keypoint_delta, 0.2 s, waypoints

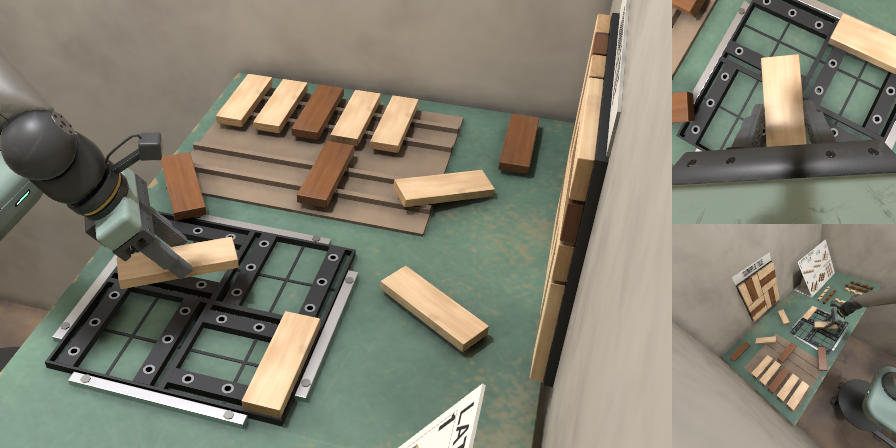R -201 683 772, 54 83 14, 26 0 -97, 45. Camera 765, 0 64 77, 100 1 0

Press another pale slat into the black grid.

R459501458522500455486500470
